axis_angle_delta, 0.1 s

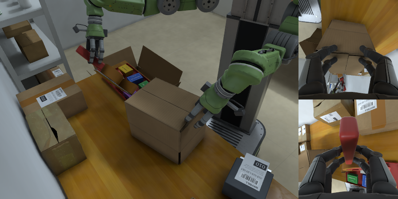R 554 -449 974, 51 27 -81, -28 -84 -46, 15, tips 18 -14 146, 18 17 146, -18 17 146, -18 -14 146. L 566 61 956, 4 -45 -89, 100 8 0, 55, tips 19 36 147, 18 -35 147, -18 -38 147, -18 37 147. Base. Camera 1056 298 1536, -54 -49 -69, -62 78 -7

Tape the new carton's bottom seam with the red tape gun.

right position: 0.0 0.3 0.3; rotation: 0.71 -0.63 -0.33 15.3; gripper: 0.0; thumb: 0.0 2.7 -1.4; index: 0.0 -4.2 -2.7; middle: 0.0 -3.8 -2.4; ring: 0.0 3.9 -2.4
left position: -0.1 0.0 -0.9; rotation: 0.99 0.12 -0.10 1.0; gripper: 5.5; thumb: 0.0 0.0 0.0; index: 0.0 0.1 0.0; middle: 0.0 0.7 0.0; ring: 0.0 -0.4 0.0
base: 0.0 0.0 0.0
